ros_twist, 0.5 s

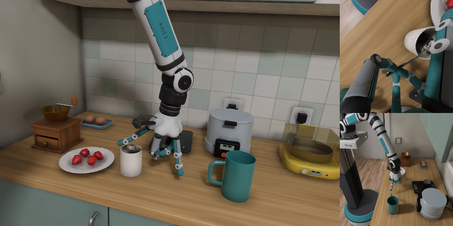R 543 -264 974, -1 18 -98, 100 -6 -2, 5, tips 0 -9 132, 115 -38 127, 6 8 133, -7 9 133, -87 -28 148. Camera -78 -456 1324, 92 24 -30, 27 -96 6

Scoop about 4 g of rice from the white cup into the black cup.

twist: {linear: {x: -0.003, y: -0.001, z: -0.016}, angular: {x: 0.53, y: -0.04, z: -0.04}}
gripper: {position: 0.000}
thumb: {thumb_x: 0.000, thumb_y: 0.000, thumb_z: 0.000}
index: {index_x: 0.000, index_y: 0.000, index_z: 0.000}
middle: {middle_x: 0.000, middle_y: 0.000, middle_z: 0.000}
ring: {ring_x: 0.000, ring_y: 0.000, ring_z: 0.000}
little: {little_x: 0.000, little_y: 0.000, little_z: 0.000}
